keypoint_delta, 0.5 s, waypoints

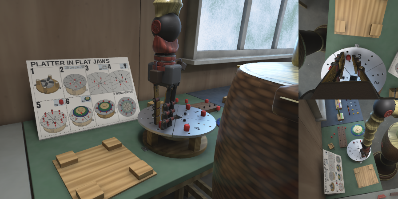R 49 264 588, 1 100 -1, -72 1 69, 27. Camera 1202, 1 32 95, 100 -3 0

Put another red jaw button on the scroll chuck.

R499486505504500496498501503
